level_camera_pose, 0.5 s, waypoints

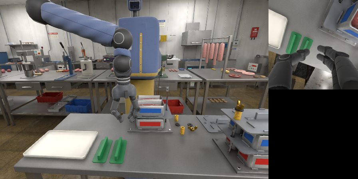R -49 336 580, 1 100 2, 96 -2 28, 23, tips 0 -23 176, 15 22 178, -15 22 178. Base. Camera 485, -1 31 95, 100 2 0
R488584395501600502596498528023t500500500i500500500m500500500 B500500500

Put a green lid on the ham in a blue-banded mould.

R479605380502600501600498493023i500501500m500501500
